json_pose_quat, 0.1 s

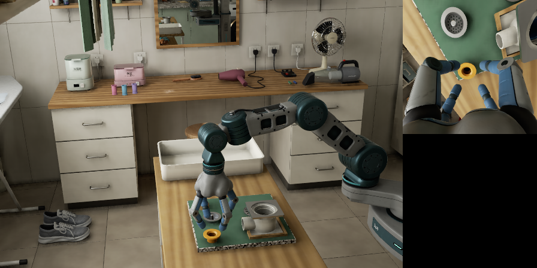R 670 -105 907, -1 0 -100, -26 96 0, 65, tips 0 -42 158, 42 0 158, 0 42 158, -42 0 158. Base. Camera 1031 1135 1675, -24 -90 -36, -96 26 -3
{"arm": {"position": [0.670, -0.105, 0.907], "rotation": [0.004, 0.132, -0.991, -0.002], "gripper": 0.065, "thumb": [0.000, -0.042, 0.158], "index": [0.042, 0.000, 0.158], "middle": [0.000, 0.042, 0.158], "ring": [-0.042, 0.000, 0.158]}, "base": [0.000, 0.000, 0.000]}

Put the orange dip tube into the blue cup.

{"arm": {"position": [0.678, -0.104, 0.902], "rotation": [-0.001, 0.132, -0.991, 0.000], "gripper": 0.064}}
